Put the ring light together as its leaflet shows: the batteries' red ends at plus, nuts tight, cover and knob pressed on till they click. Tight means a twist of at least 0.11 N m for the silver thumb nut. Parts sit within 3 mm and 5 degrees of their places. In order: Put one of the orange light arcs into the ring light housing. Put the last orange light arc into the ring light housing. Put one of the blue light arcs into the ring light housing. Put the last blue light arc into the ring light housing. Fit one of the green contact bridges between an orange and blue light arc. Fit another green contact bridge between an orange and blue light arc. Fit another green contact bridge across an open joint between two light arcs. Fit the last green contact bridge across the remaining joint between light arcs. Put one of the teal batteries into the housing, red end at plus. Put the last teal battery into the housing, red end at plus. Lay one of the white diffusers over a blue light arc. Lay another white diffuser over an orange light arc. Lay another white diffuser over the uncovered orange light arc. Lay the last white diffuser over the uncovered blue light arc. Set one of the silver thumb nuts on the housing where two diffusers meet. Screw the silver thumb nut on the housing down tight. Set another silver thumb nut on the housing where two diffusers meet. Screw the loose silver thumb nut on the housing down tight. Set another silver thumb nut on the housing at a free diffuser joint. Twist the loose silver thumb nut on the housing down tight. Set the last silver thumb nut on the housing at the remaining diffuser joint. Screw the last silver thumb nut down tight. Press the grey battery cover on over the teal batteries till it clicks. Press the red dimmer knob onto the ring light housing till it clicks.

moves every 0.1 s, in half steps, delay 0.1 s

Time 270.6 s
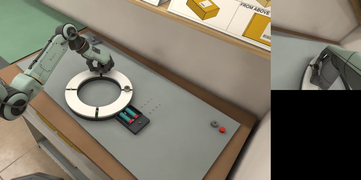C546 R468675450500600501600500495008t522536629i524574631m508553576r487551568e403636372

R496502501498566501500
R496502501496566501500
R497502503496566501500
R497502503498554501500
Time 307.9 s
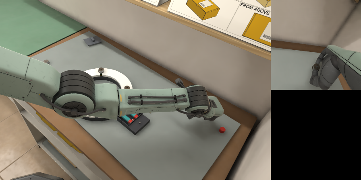C546 R573670382492597523594500533012t522534629i523576631m508554576r487552568e467599342

hold
hold
R494498500500496500500
R484498502500492500500
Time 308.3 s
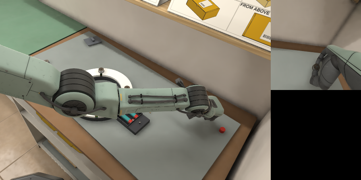C546 R573670382492597523594500533012t522534629i523576631m508554576r487552568e466599342

R463500503500480500500
R439500508501466502500
R421500511501454502500
R411500513500448500500
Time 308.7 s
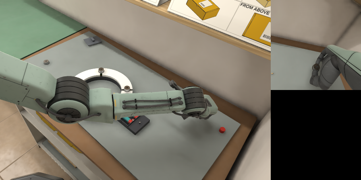C546 R562670383488597520586500551012t522534629i523576631m508554576r487552568e460608340

R406500512501446502500t502507497
R406500512501446504500
R406500512501448504500
R411500513501448502500
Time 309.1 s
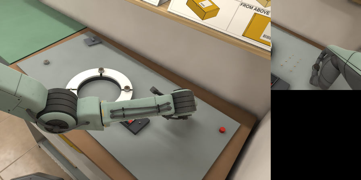C546 R541670386482597514559500581012t523534629i523576631m508554576r487552568e452616339

R425500511501456502500
R442500509501466504500
R464498505501478504500
R484500502500490504500
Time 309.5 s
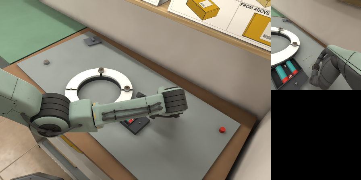C546 R526670388479597508533499595012t523534629i523576631m508554576r487552568e448619340

R494500502499496503500
hold
hold
hold
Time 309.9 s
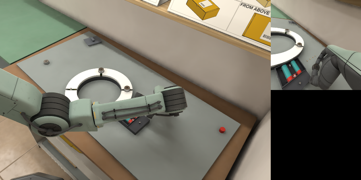C546 R525670388477597507530500595012t523534629i523576631m508554576r487552568e449618340

R493500498501498502500
R482500498500494500500
R457500495500486500500
R431500494500476500500
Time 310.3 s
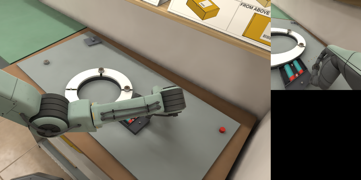C546 R520670387476597506524500597012t523534629i523576631m508554576r487552568e446621340

R412500493500468500500
R404498494501466502500
R414500494501470502500
R434500495499476503500
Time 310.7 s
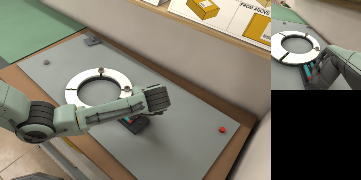C546 R500670385477597501501500600012t523534629i523576631m508554576r487552568e435628339

R461500498499484503500
R482500498
R494500500
R498500501
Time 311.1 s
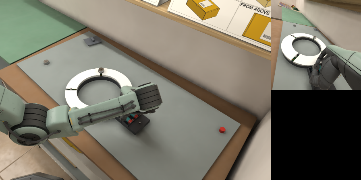C546 R495670385476597499494500600012t523534629i523576631m508554576r487552568e432630339

R498500501501498502500
hold
R500498500500500500500
hold
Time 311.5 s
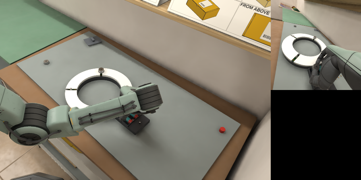C546 R495670385476597499494500600012t523534629i523576631m508554576r487552568e432629339

R500500500
hold
Re498494501
R500502500e497488499
R500502500e496484500
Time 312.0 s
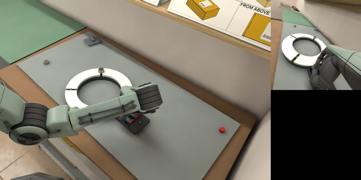C546 R495670385476597499494500600012t523534629i523576631m508554576r487552568e432628339

Re496482500
Re496480500
Re496476500
Re496472500
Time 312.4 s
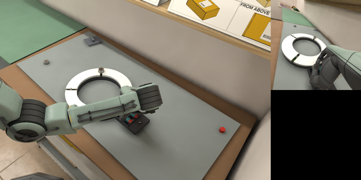C546 R495670385475597499494500600012t523534629i523576631m508554576r487552568e432623339

Re496468500
Re496464500
Re497462499
Re497462499
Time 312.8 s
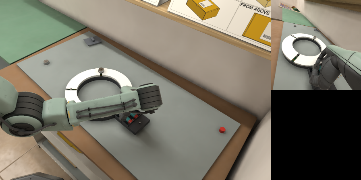C546 R495670385475597499494500600012t523534629i523576631m508554576r487552568e431615339

R500500500t500507497e498462501
Re500460500
Re500460500
Re502460499
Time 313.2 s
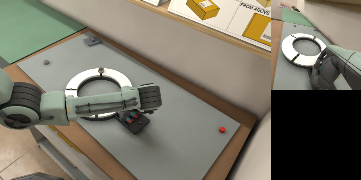C546 R495670385475597499494500600012t523534629i523576631m508554576r487552568e432606339

Re503460501
Re504460500
Re504460500
Re507458502
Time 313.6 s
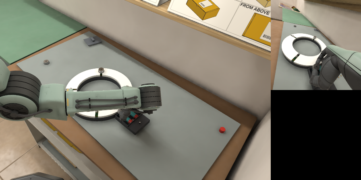C546 R495670385475597499494500600012t523534629i523576631m508554576r487552568e433599340

Re507456502
Re510454503
Re511454502
Re513454501
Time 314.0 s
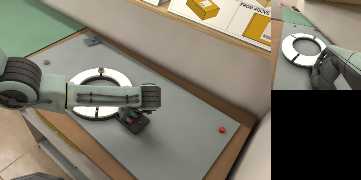C546 R495670385475597499494500600012t523534629i523576631m508554576r487552568e436587340

R500498500e514456503
Re511464502
R500498500e509472501
Re507480502
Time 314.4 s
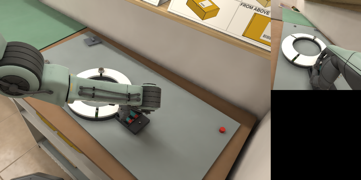C546 R495670385475597499494500600012t523534629i523576631m508554576r487552568e440578341

Re504486500
hold
hold
hold
R494498500500496500500
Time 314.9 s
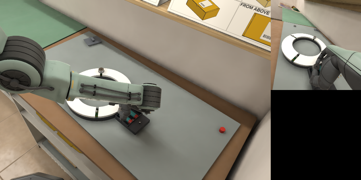C546 R495670385476597499494500600012t523534629i523576631m508554576r487552568e441576341

R484498502500492500500
R462500506500480500500
R438500511500466500500
R422500515500458500500
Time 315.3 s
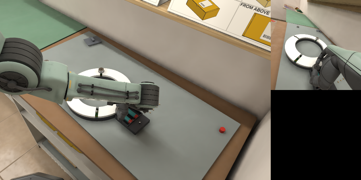C546 R490670385476597497486500599012t523534629i523576631m508554576r487552568e438578342

R418500516500454500500
R431502511500460500500
R450502508499470503500
R470506505499484503500
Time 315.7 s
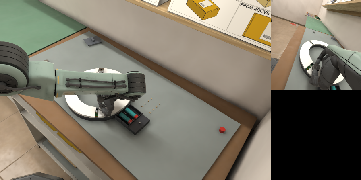C546 R474670388480597489455500589012t523534629i523576631m508554576r487552568e429583344

R486512503501494502500
R496510500501498502500
R500504500
hold
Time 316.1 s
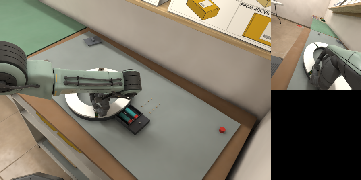C546 R470672389479597488448500585012t523534629i523576631m508554576r487552568e428583346

hold
hold
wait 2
R499500498499500498500
R499502498497500497500
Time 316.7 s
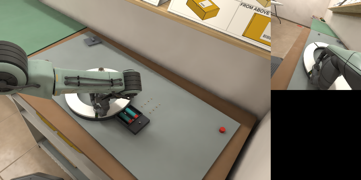C546 R470672389480597487448500585012t523534629i523576631m508554576r487552568e428583346

R497508499497500497500
R498512501
R500510500
R502506499
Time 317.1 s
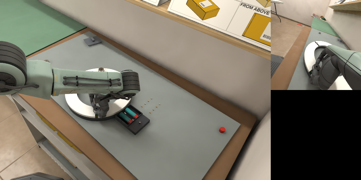C546 R469674388481597486448502585012t523534629i523576631m508554576r487552568e428583346

R500504500
hold
hold
R500502500500516500500t500509496i502490496
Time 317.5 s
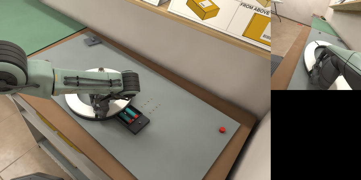C546 R469675388481597486448502585012t523534629i523577631m508554576r487552568e428583346

R501502497500536500500t500510495i502489495
R501502497500550500500
R501502497500560500500
R501502497502564499500
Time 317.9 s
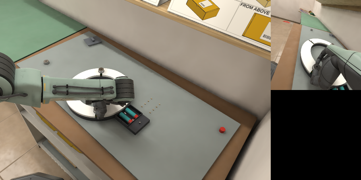C546 R469675388477597493481502598011t521535629i524577631m508554576r487552568e417588340

R501502497501566497500
R501502497499566498500
R501502497500564500500
R501502497500564500500
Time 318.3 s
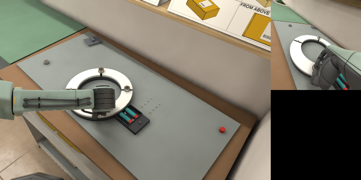C546 R469675388477597505530502595011t521535629i524577631m508554576r487552568e399593334

R499502498500566500500
R499502498499564498500
R500502500499562498500
R500500500501556497500t503509496
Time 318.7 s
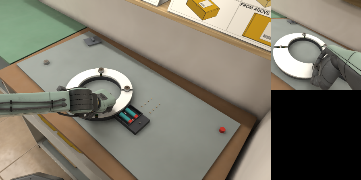C546 R470675388482597515572503570011t521535628i524576631m508554576r487552568e384594330

R498502501501548497500
R498502501500544500500
R498502501500540500500
R498502501500536500500
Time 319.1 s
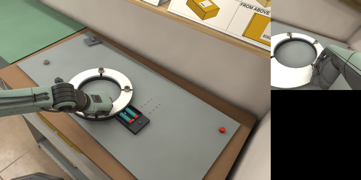C546 R470675388488597521591502541011t521535629i523576631m508554576r487552568e376594326

R498502501500534500500
R501502502499532498500
R501500502499530498500
R501500502500522500500
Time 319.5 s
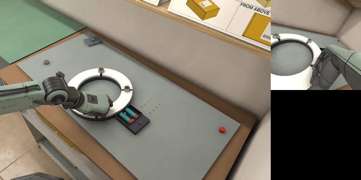C546 R470675388494597523598501518011t521535629i523576631m508554576r487552568e373593324

R501500502500510500500
hold
hold
Rt503508497i502491496
R501502502500498500500t501503499i501496499
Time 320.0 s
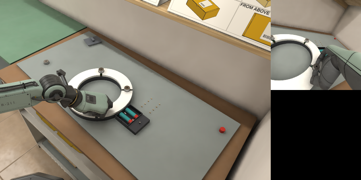C546 R470675388495597523599501513011t521535629i524576631m508554576r487552568e373593323

R501502502500496500500t500499500i499500500
R501502504498492501500i500501500
R501500504496480500500t500499500
R503500501493468498500t500499500i500502500
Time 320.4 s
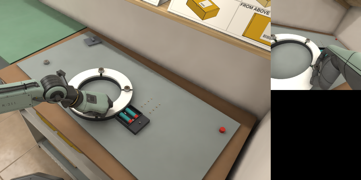C546 R470675388494598521598502522012t521534629i524577631m508554576r487552568e374593324

R502500499492460497500t500497500i499503500
R503498501492458495500t500497500
R503498501492458495500m500500501r500499501
R501500502492454495500t500501500i500501499m500499506r500498505
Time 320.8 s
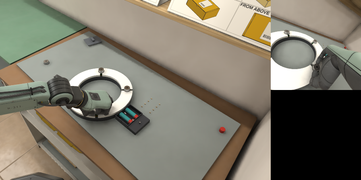C546 R470675388492599512586501551017t521530629i523580631m508554576r487552568e376594327

R501500502492452495500m500498509r500497508
R501498502493450492500t501501500m500499509r500497508
R500498500492446490500m500500506r500499506
R501498502494444489500m500501504
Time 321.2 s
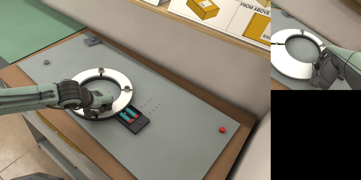C546 R470675388496600503560500580015t522532629i523581630m508552587r487548577e381594329

R501500502495440491500r500500502
R503500501498438494500
R501500502499436498500
R501500502500434500500
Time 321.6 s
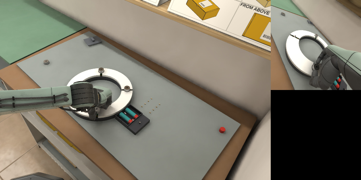C546 R470675389500600500516500599016t522532629i523581630m508553589r487548579e391594333

R501500502498434501500
R499500503498434501500
R499500503499432503500
R498500501499432503500
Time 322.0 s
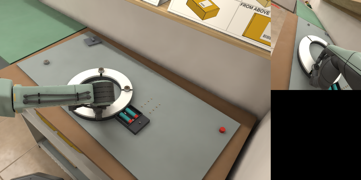C546 R470675389501600500465500594016t522532629i523581630m508553589r487548579e407591337

R498500501498434501500
R498500501498434501500
R498500501498432501500
R498500501498434501500
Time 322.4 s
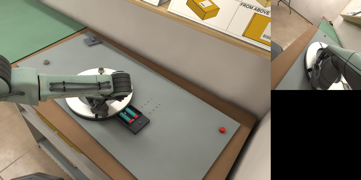C546 R470675389501600501428500569016t522532629i523581630m508553589r487548579e418587342

R498500501496434501500
R498498501496432501500
R497498499498434501500
R497500499498434501500
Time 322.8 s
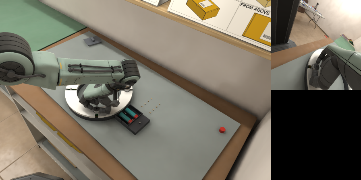C546 R469675389500600501402500518016t522532629i523581630m508553589r487548579e431579354

R497500499498446501500
R500500500497464499500
R500500500497480499500
hold
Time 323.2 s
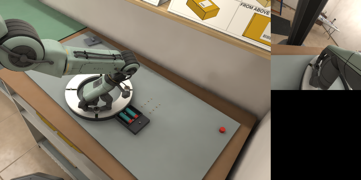C546 R469675389500600500401500488016t522532629i523581630m508553589r487548579e434576360

hold
R500500500500502500500t500501500
R500500500500504500500t500504500i501496500
R500500500500504500500t500505500i501495500
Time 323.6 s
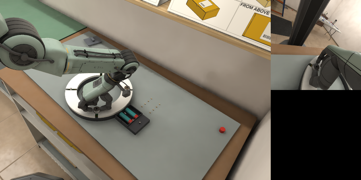C546 R469675389500600500401500489014t522533629i523580630m508553589r487548579e434576360

R500500500500504500500
R499500498500504500500t500498500i500495500
R499500498500506500500i500498500
R500500500500520500500t500502498i500497498r500500499
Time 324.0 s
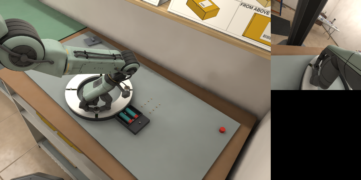C546 R469675389500600500400500492011t522533629i524575631m508553589r487548579e434576359

R503500501500536500500t501507497i501494497m500500496r500500497
R503500501500552500500t501510497i502491496r500500496
R502500499500562500500t501508497m500500496r500500496
R502500499502566499500t501509497i502490496m500500496r500500497
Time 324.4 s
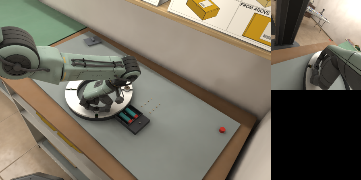C546 R469675389500600499404500529008t522536628i524574630m508553585r487548575e430580352

R502500499502566499500m500500496r500500497
R502500499500566500500t501510497i501490496m500500496r500501497
R502502499500568500500t501510496m500500496r500501497
R501502497501568497500r500501497
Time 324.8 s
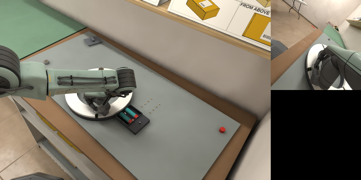C546 R470675389499600500432500573008t522536629i524574630m508553580r487549571e420587343

R501502497501566497500m500500497r500501497
R501502497500566500500
R501502497500568500500m500501498r500501498
R501502497499566498500
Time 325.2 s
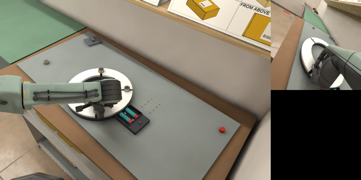C546 R470675389499600500477500597008t522536628i524574630m508553577r487550568e405592336

R499502498499566498500
R499502498499568498500
R499502498499566498500
R499502498499562498500
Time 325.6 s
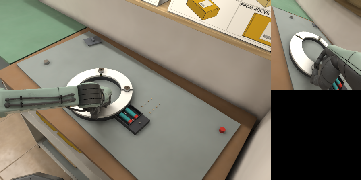C546 R471675388499600500528500596008t522536628i524574630m508554576r487551567e389594332

R500502500499558498500
R500502500499552498500
R499502498499546498500
R500502500497542499500
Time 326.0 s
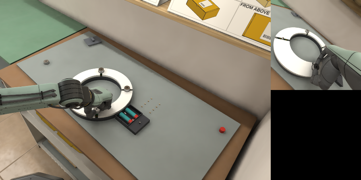C546 R470675388499600501564500577008t522536628i524574630m508554576r487551567e379594328

R500502500497540499500
R500502500499538498500
R500502500500538500500
R498502501500538500500
